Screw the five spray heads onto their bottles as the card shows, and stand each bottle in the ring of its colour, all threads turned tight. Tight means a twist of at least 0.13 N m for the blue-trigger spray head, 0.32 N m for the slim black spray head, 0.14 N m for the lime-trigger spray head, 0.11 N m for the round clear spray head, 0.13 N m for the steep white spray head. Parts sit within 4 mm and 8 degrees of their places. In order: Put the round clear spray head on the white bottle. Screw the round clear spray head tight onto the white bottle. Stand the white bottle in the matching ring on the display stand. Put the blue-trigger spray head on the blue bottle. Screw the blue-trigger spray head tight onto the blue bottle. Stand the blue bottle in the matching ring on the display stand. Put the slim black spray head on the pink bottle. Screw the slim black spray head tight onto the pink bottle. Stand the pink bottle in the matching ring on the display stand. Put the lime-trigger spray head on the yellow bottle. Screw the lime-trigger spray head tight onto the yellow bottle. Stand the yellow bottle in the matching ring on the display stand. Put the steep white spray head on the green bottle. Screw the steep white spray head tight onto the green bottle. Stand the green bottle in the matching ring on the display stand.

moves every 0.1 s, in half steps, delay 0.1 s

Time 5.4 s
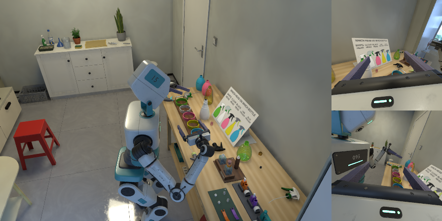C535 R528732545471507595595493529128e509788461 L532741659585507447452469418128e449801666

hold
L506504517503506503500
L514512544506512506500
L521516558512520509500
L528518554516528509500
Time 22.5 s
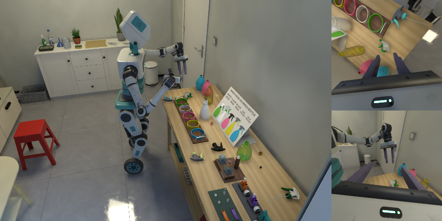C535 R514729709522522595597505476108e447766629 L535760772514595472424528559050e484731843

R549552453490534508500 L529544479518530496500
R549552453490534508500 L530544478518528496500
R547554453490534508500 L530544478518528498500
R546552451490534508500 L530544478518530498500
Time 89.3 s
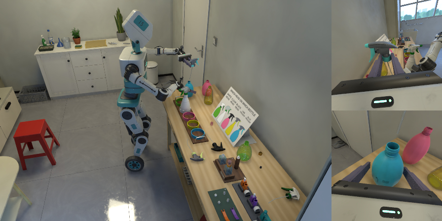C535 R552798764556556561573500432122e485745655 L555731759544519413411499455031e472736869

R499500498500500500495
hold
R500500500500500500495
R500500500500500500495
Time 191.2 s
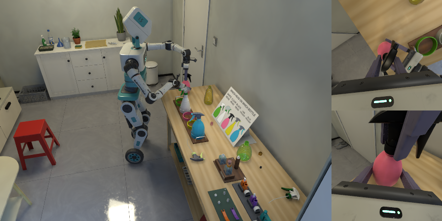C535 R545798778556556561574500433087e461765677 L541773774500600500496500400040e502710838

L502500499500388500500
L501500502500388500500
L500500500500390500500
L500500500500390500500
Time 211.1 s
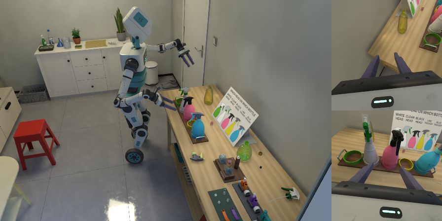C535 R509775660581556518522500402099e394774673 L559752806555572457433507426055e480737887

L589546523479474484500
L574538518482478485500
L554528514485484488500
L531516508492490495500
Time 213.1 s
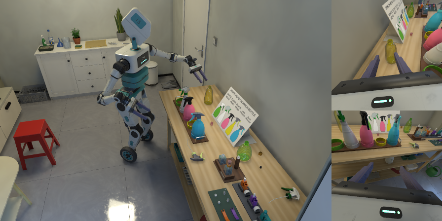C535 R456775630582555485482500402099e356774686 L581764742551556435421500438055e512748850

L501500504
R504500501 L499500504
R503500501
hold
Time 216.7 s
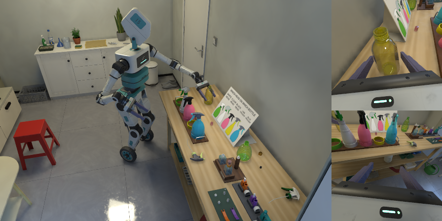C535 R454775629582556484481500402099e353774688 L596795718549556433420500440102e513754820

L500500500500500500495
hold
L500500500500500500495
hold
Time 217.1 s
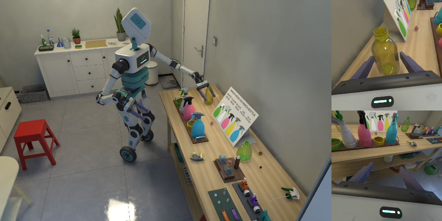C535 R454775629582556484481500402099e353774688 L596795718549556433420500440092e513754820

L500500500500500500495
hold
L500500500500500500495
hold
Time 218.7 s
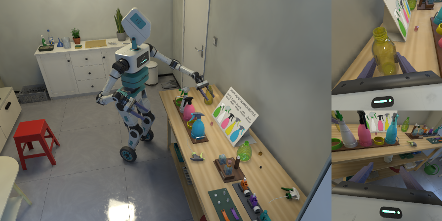C535 R454775629582556484481500402099e353774688 L596795718549556433420500440070e513754820

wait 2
R518482521501494502500 L500468500
R537464544504488505500 L495438504
R547452560504484505500 L481422518500498500500
R552446568504482505500 L465422532
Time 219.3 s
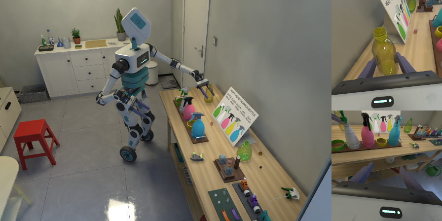C535 R458771634581557488485501401099e354772684 L595788718550556433420500440069e515753821

R556442571504482505500 L448424544500498500500
R555440569504482505500 L440426552501498502500
R554440566503484503500 L436428553501498502500
R554438566503484501500 L436428553501498502500
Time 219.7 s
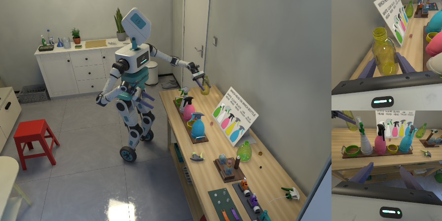C535 R469759649579561500498503400099e360764669 L585771727551556435421500438069e515751835

R554436566500484500500 L435430555500498500500
R551436564499486498500 L435432555500498500500
R547438560501488497500 L440438552
R545442554501490496500 L444442546
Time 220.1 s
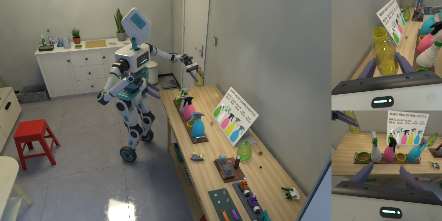C535 R481745663578562509509503400099e369749653 L571755739553555436423501437069e514748848

R542446551499490496500 L446448545501502502500e496468546
R541446549499492496500e574478475 L447450547501504502500
R543442548500492494500e595506487 L447450547501506502500
R547438553500490494500e610504492 L442448551501508502500
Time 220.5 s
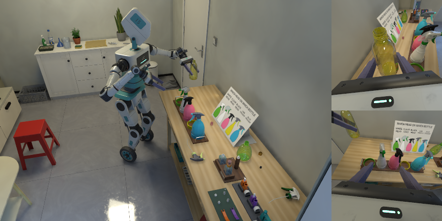C535 R490733674578561513515502401099e380738645 L559743749552556435422500437069e512741858

R548436557498490494500 L436442557501510502500
R540442551496492495500 L431440563501510502500
R529456538499494496500 L430442564500512500500
R516476520 L428444565500514500500
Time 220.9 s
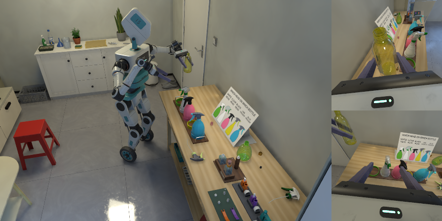C535 R499720686579558518521500402099e403736644 L546731762548556433419500442069e508733871

R506492506499498498500 L429446562499516503500
L439454554501514502500
L453464540500512500500
L473478520
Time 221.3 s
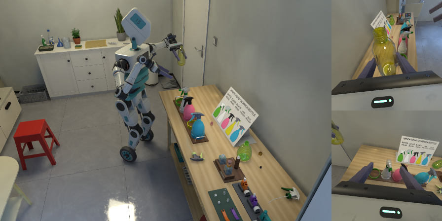C535 R501717688580558519523500403099e408734645 L531720775542556429414500450069e493719888

hold
L502498499
hold
hold
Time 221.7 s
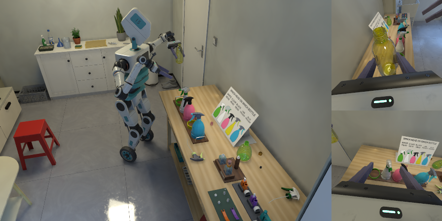C535 R502717688580558519523500403099e408734645 L528717778539556427412500453069e485710894

hold
B500500495
B500500486
B500500476
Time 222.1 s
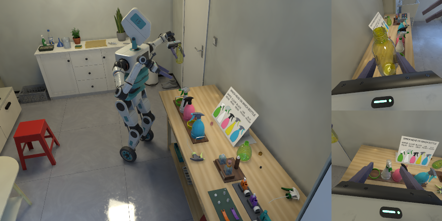C535 R501717688580557518523500403099e407734645 L528717777539556427412500453069e485710893

R497500499 B500500465
L499500498 B500500455
B500500447
R499500498 L499500498 B500500440
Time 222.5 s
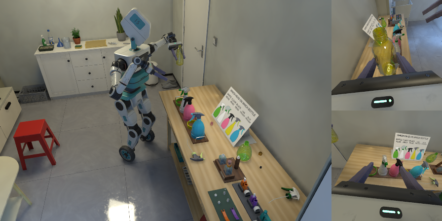C535 R491717679581557510513500401099e394734645 L527717765531556423407500462069e497711885

B500500433
R499500498500502500500 L499498498500502500500 B500500427
B500500424
B500500422
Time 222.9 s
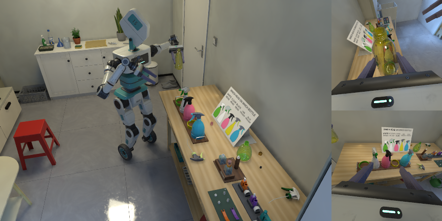C535 R470717664582557493492500400099e367734651 L522717741515556418402500482069e517712864

L500500500 B500500421
B500500422
B500500425
B500500428
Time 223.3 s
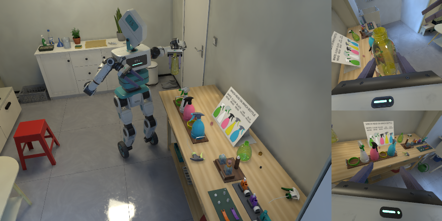C535 R441717653578557474468500405099e339734665 L510717715495556417400500506069e535712835

B500500433
B500500439
B500500447
B500500456
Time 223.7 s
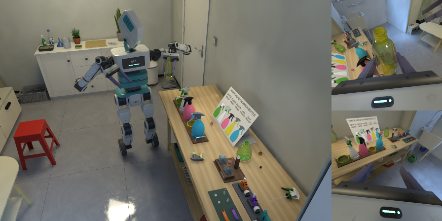C535 R415717649571557458449500414099e317734681 L495717696478556420404500526069e544712808

R503500501 L501500502 B500500466
B500500476
B500500486
R502500499500498500500 L503500501
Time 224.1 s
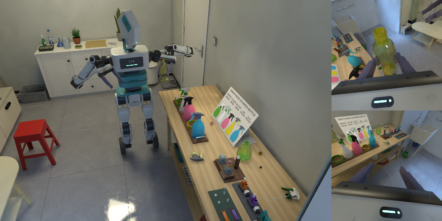C535 R401717649566557451440500420099e307734692 L486717687470556423407500537069e547711794

L503500501500498500500 B503500500
B507500501
B511500500
B514500499
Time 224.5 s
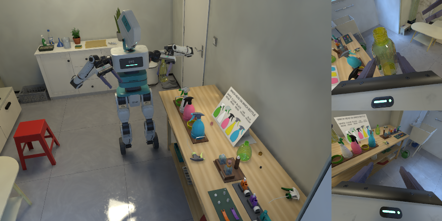C535 R400717648566557451440500420099e307734692 L486717686470556423407500537069e547710793

B518500499
B522500500
B526500500
B530500500
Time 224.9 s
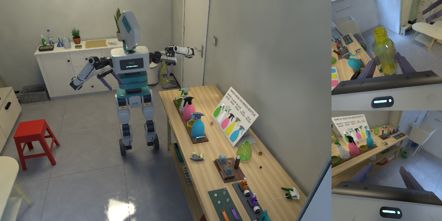C535 R402717641566557451440500420099e308734684 L487717678469556423407500537069e549711785

B533500499
B537500499
B540500500
B543500500
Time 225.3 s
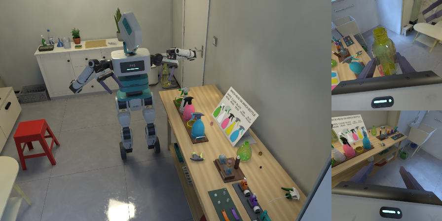C535 R405717627565557451440500420099e311734671 L490717664469556423407500537069e552711771

B546500499
B549500499
B552500500
B555500500
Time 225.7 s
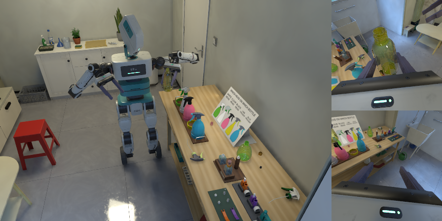C535 R409717607565557451440500420099e316734651 L495717644469556423407500537069e556711751

B558500499
B560500499
B562500499
B564500500
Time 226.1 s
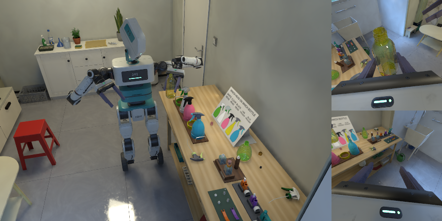C535 R415717583565557451440500420099e321734627 L500717619469556423407500537069e562711726

B567500500
B569500499
B570500499
B571500499
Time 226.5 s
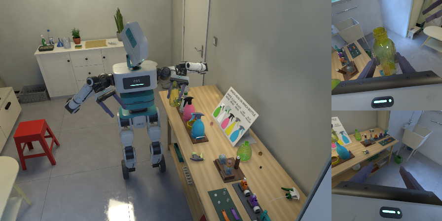C535 R421717554565557450440500420099e328734598 L507717591469556423407500538069e569711697

B572500499
B573500499
B574500500
B575500500
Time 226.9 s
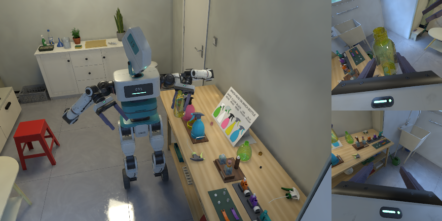C535 R427717523565557450439500420099e334734568 L513717560469556423407500538069e576711666

B576500499
B576500499
B575500499
B575500499
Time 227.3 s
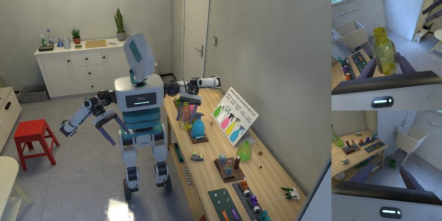C535 R434717491565557450439500421099e341734536 L520717527469556423407500538069e583711633

B575500499
B574500499
B573499499
B573499499
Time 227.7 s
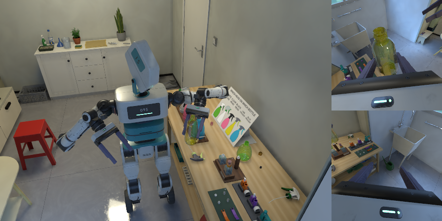C535 R441717459565557450439500421099e348734504 L527717495468556423408500538069e590711601

B572500500
B570501500
B568500499
B567500499
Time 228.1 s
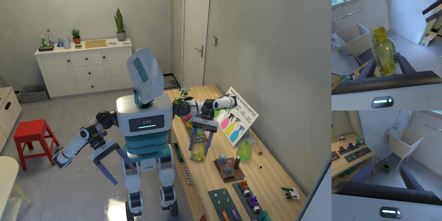C535 R448718428565557450439500421099e355734473 L534717464468556423408500538069e597711570

B565500499
B563500499
B560500499
B558500500
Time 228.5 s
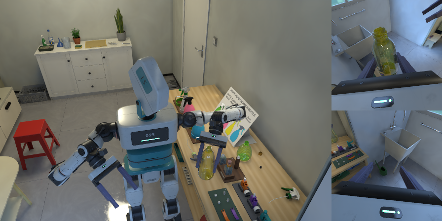C535 R453717400565557450439500421099e361734445 L539717435468556424408500539069e603711541

B555500500
B553500500
B550500499
B547500499
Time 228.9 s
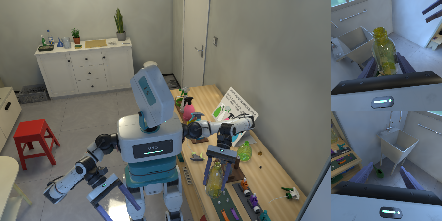C535 R458717376565557450439500421099e366734421 L544717411468556424408500539069e608711517

B543500499
B540500500
B537500500
B534500500
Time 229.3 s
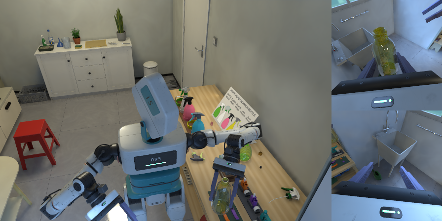C535 R462717357564557450439500421099e369734403 L548717392468556424408500539069e612711498

B530500500
B526500500
B523500499
B519500499
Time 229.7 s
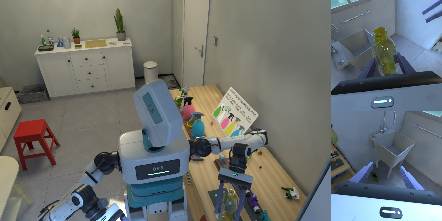C535 R465717343565557450439500421099e372734389 L551717379468556424408500539069e615711485

B515500500
B511500500
B507500500
B504500500
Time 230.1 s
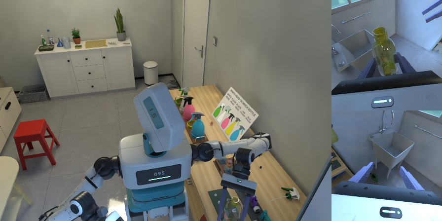C535 R466717337564557450438500421099e374734383 L552717372468556424408500539069e616711478

B501500502
B500500506
B500500512
B501500518
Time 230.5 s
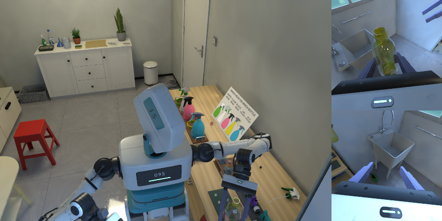C535 R467717336565557450439500421099e374734381 L553717372468556423408500538069e616711478

B501500523
R503500501 B502500528
B502500534
R502500499 L503500501 B502500540
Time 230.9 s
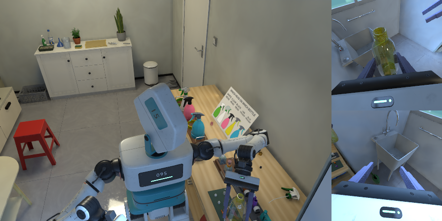C535 R476717335568557454444500417099e380734374 L559717377473556421405500532069e615711487

B502500544
B502500549
B502500553
B503500558
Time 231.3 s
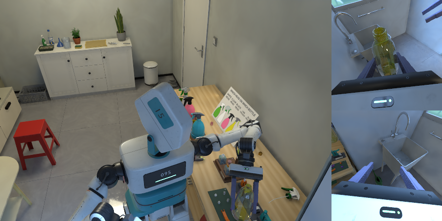C535 R494717335574557464456500410099e394734361 L571717388484556419402500519069e610709505

B503500562
B503500566
R501500502 B503500569
B503500572
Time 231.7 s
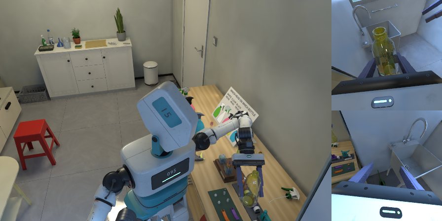C535 R518717339579557478474500404099e415734345 L584717405500556417400500501069e601709528

B504500575
L501500502 B504501578
B504501580
B503500581
